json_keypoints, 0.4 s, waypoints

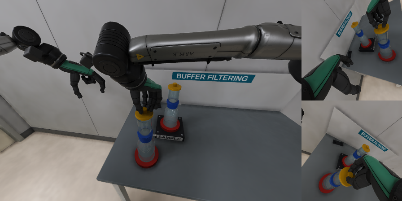R 424 65 316, 0 0 -100, 94 -34 0, 13, tips 16 32 124, 20 61 126, 4 59 125, -12 53 122, -28 55 109. L 500 303 327, 0 0 -100, -65 76 0, 71, tips 15 -4 124, 23 -90 125, 6 -89 125, -10 -40 66, -21 -40 59. Base. Camera 149 9 532, 83 9 -55, 10 -99 -1
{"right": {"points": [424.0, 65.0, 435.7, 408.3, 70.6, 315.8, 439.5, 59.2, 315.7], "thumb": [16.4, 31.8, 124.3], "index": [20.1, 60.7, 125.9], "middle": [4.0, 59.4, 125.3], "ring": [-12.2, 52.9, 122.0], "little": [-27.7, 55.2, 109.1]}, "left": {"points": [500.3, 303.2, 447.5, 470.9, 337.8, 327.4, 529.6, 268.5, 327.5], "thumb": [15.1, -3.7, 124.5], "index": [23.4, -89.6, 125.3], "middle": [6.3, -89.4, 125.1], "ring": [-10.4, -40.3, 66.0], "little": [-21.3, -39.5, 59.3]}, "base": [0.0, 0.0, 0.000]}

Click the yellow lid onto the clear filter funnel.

{"right": {"points": [427.1, 65.9, 415.4, 418.1, 69.7, 295.4, 436.9, 63.0, 295.4], "thumb": [16.4, 51.8, 117.3], "index": [20.4, 46.2, 120.9], "middle": [4.7, 53.7, 122.3]}, "left": {"points": [500.5, 303.0, 447.3, 471.2, 337.7, 327.3, 529.9, 268.4, 327.3], "thumb": [15.0, -3.6, 124.5], "index": [23.6, -90.2, 125.3], "middle": [6.3, -89.2, 125.1], "ring": [-10.4, -40.3, 65.4], "little": [-21.6, -39.4, 58.4]}}
